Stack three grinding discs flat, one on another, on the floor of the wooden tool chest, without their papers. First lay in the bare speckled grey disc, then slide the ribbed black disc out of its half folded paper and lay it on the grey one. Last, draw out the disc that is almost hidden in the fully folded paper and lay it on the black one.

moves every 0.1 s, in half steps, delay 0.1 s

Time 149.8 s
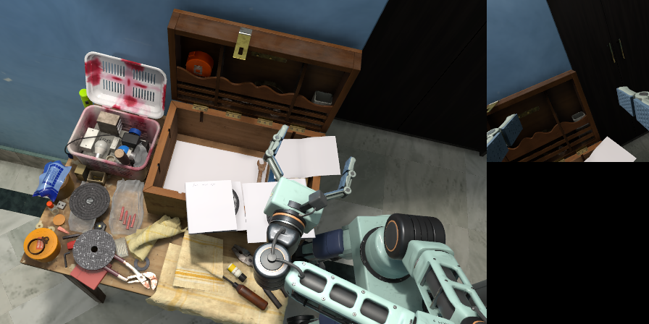C563 R562694359540507592591510460138e613678257

hold
R491506497500494500500
R477514494499486497500
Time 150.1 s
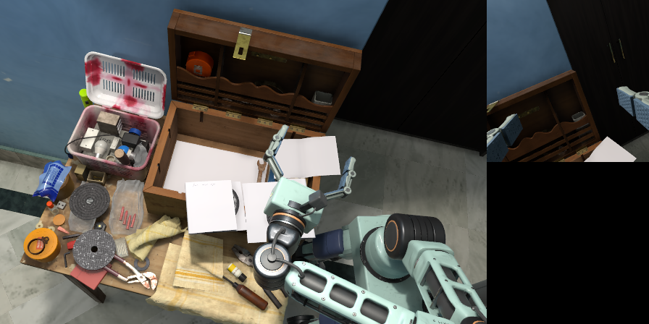C563 R561695359539507592591510460138e613678257

R466520488498478495500
R456524487498472495500
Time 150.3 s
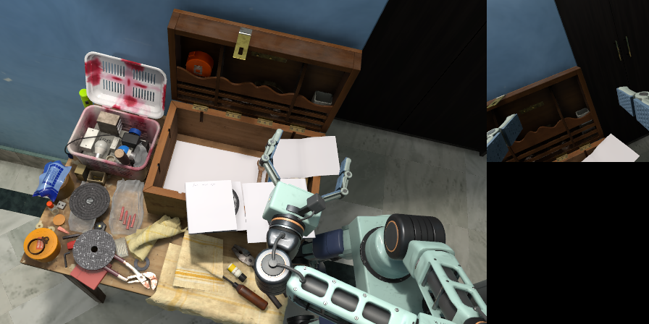C563 R558696358533507594594509466138e614678257

R450528485498468495500
R442532484496466492500
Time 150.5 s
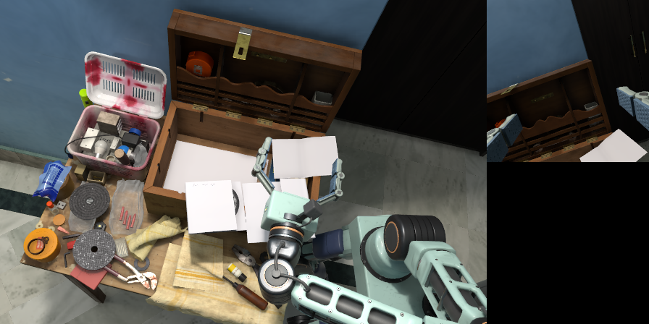C563 R553699356523507597597507477138e617678257

R438536483494464492500
R436536482494462492500
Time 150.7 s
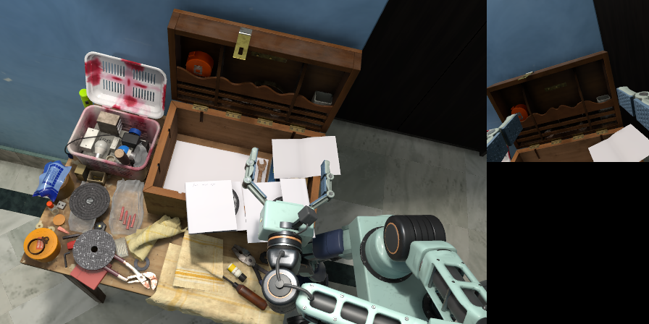C563 R547703354510508599599503490138e620677257

R438534483494462494500
R436534482494462494500
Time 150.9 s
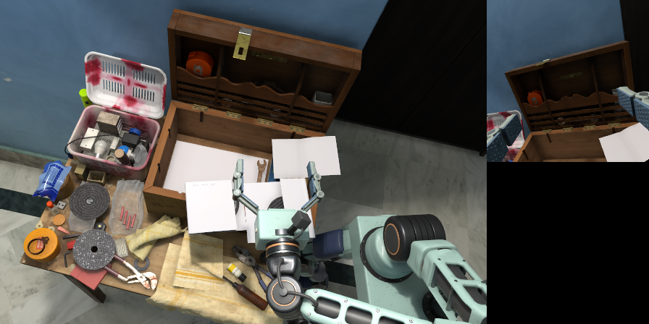C563 R540707352496510599600500504138e623676258

R434536482494464492500
R432538481492464491500
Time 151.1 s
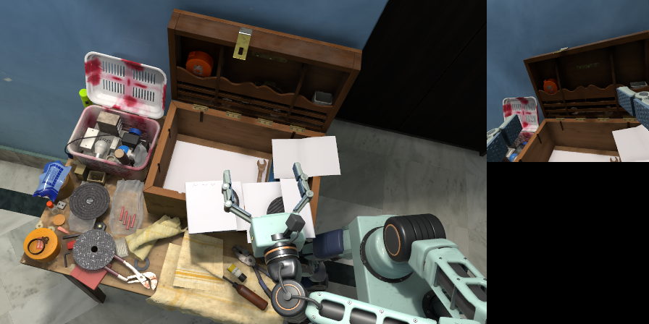C563 R532711350482512598598498518138e625675259

R434538482492462491500
R434536484492462491500e504494508
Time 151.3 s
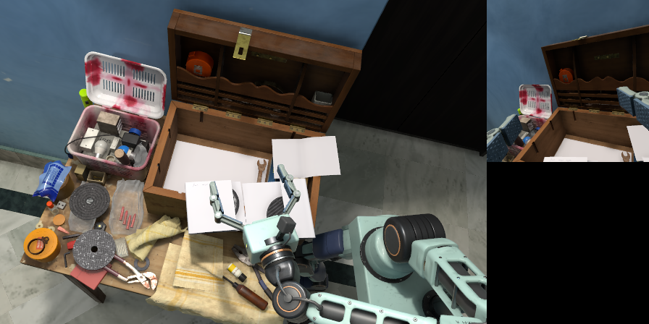C563 R525715348470515594595495531138e625674260

R432536481493464489500
R428538482493464489500
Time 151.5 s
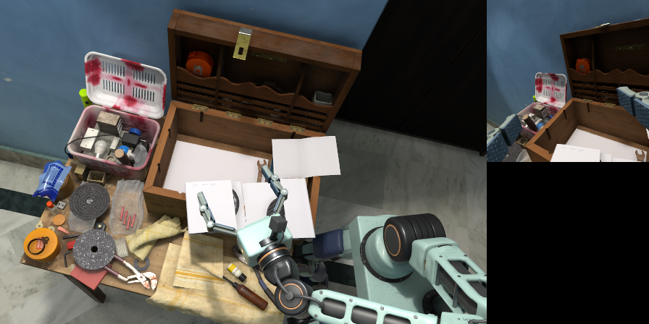C563 R518719346458519589589492544138e625673261

R427538484491464489500
R428538482491464489500
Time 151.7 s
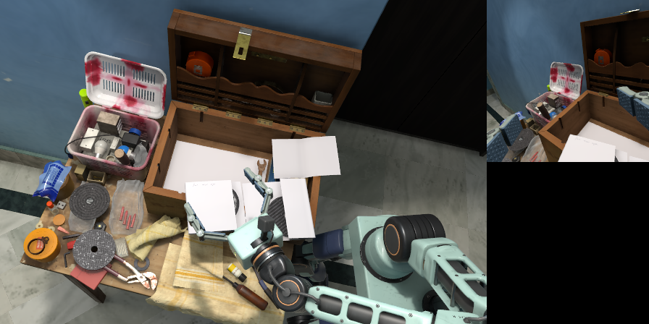C563 R509723344447523582582490556138e624673261

R428540482489464488500
R426540481489464488500
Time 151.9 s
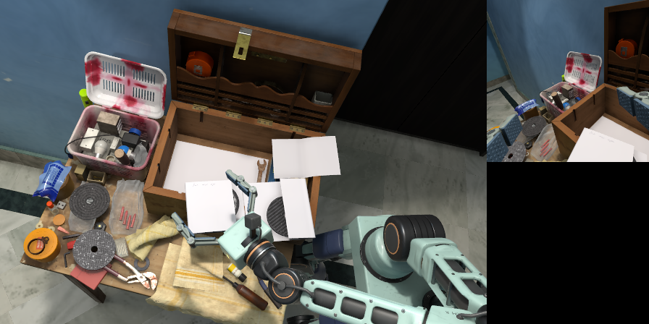C563 R502727342438528574574488566138e621672262

R421540483490464486500
R421540483490466486500
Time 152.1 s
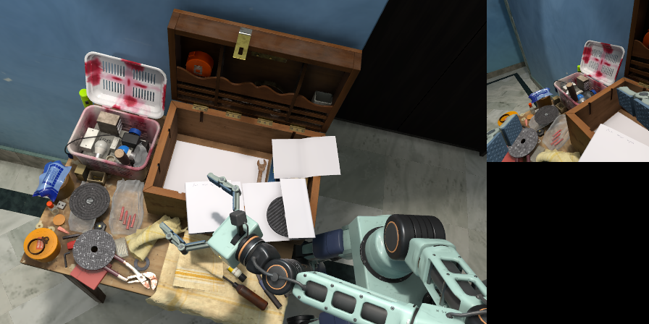C563 R493732340430534563563487576138e616673261

R421540483488466485500
R419540485489466483500
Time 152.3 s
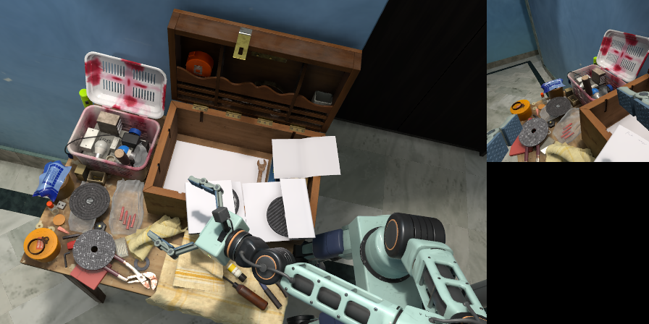C563 R484737338425540553553487584138e610677259

R417538484489468483500
R412540485489468483500
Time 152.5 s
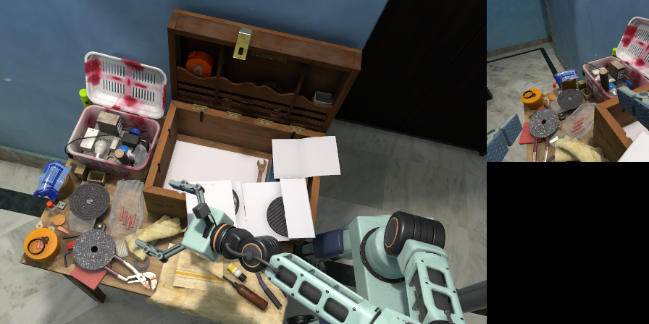C563 R476741336422547542541487590138e601683257

R410542484489468482500
R408540483488468481500
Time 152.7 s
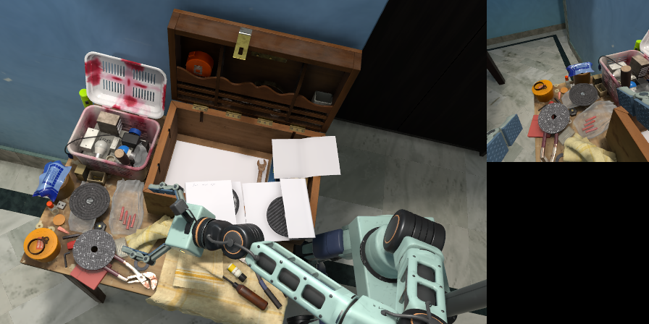C563 R466746334422554531529488595138e591683261

R409544488488472481500
R410552492491476482497
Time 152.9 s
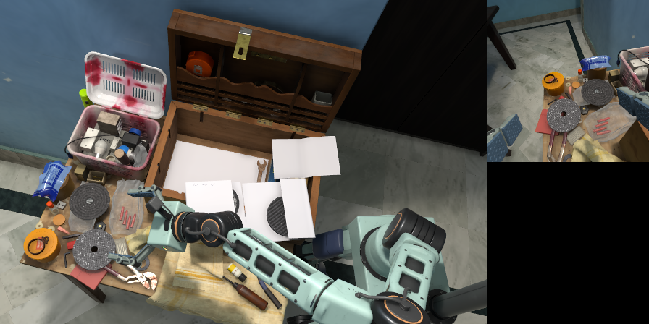C563 R456751332423561519517491598138e581683268

R419562495494482487500
R434568501494490494496
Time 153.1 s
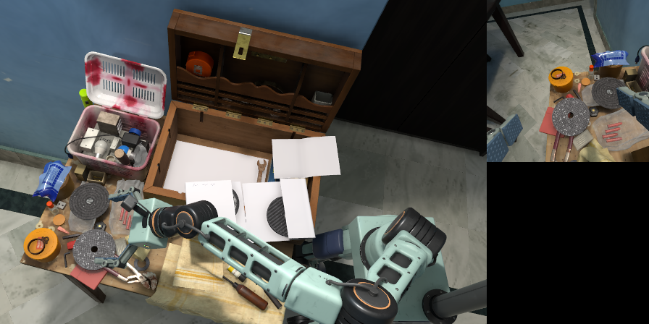C563 R447757331426567512509493599136e571687274

R452560505496494499500
R467544504
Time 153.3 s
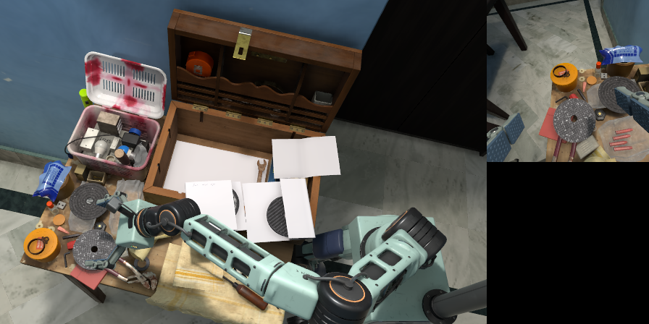C563 R440765331428569508506495600134e563693278

R482524504
R493510502
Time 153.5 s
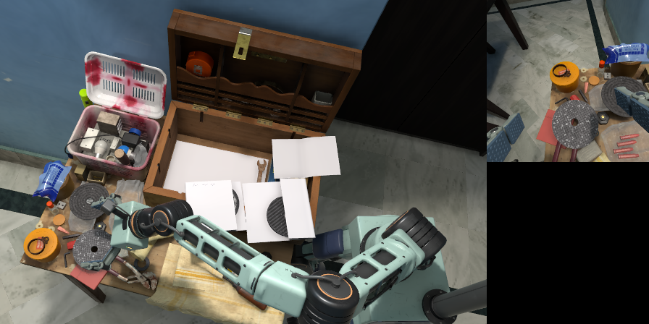C563 R438769332428569507505495600134e559697279

hold
hold
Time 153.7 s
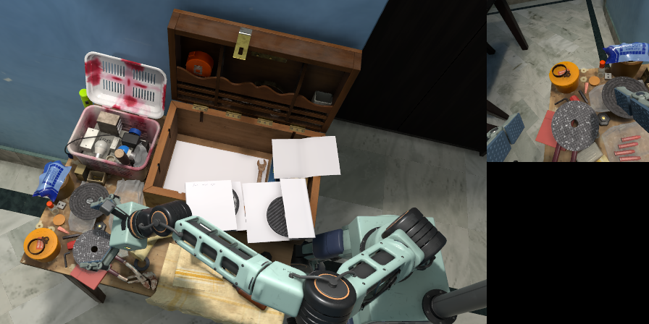C563 R437770332427568507505495600134e558698280

hold
R500504500
R500516500e501514503
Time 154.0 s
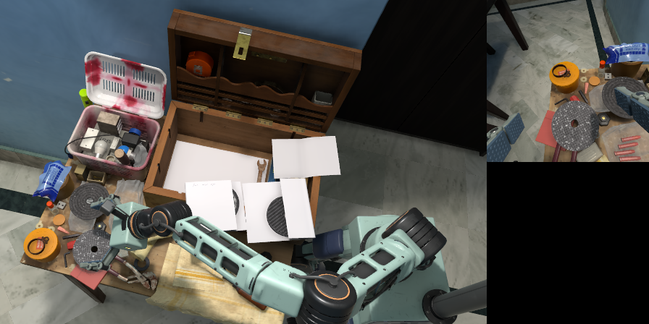C563 R437770332427568507505495600134e558698280

R500534500e501532504
R499546502e499544502
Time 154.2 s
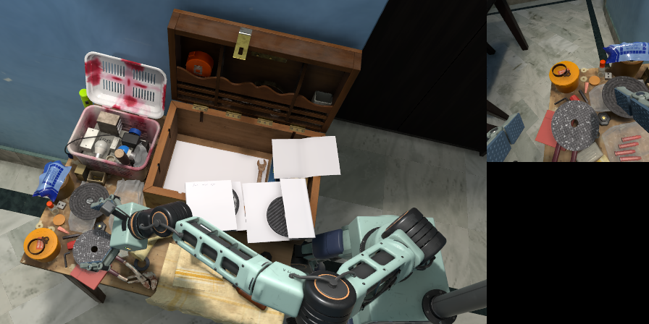C563 R437771332427568507505495600134e558699280

R498552499e498548499
R500554500e498548499
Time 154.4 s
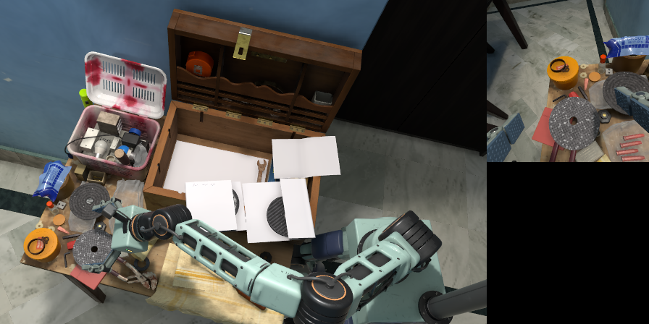C563 R437776332427568507505495600134e558704280

R500548500e498546499
R500540500e500542500
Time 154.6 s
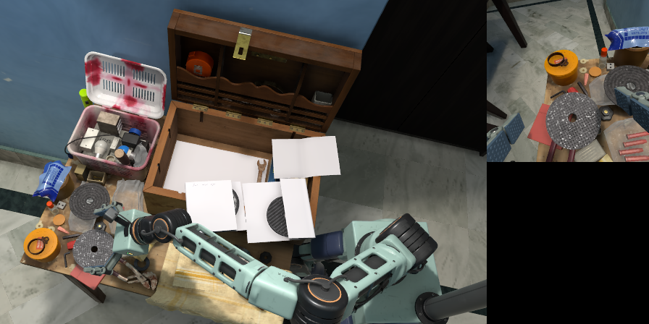C563 R437782332427568507505495600134e558710280

R500538500e500540500
R500534500e502538501
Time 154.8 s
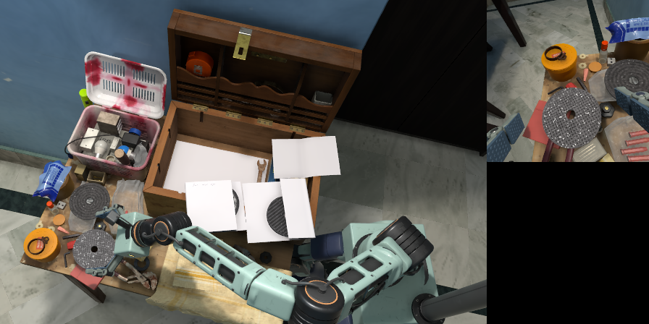C563 R437787332427568507505495600134e558714280

R500522500e504528501
hold
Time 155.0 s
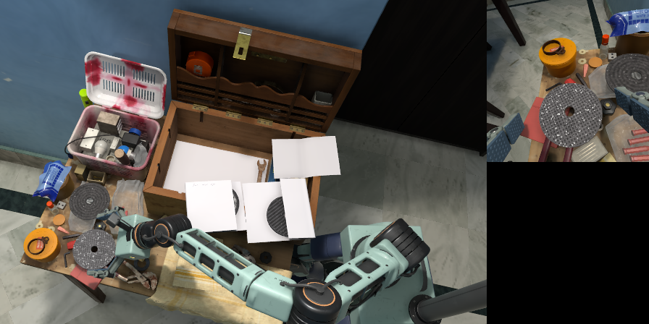C563 R437791332427568507505495600134e558719280

hold
hold
